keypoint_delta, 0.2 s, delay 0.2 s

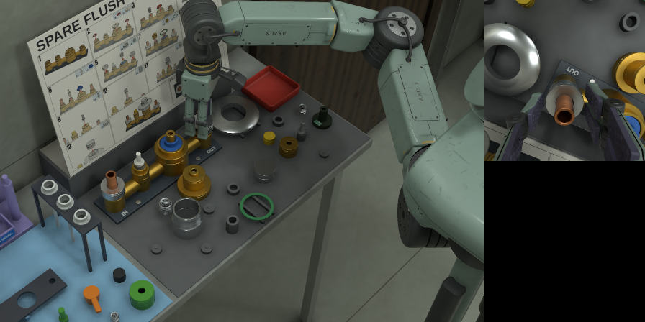R -37 1168 1102, 0 100 0, -29 0 -96, 50. Camera 1246, 3 76 65, 100 -4 0

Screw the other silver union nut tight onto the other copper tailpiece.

R500500500520500473481500527
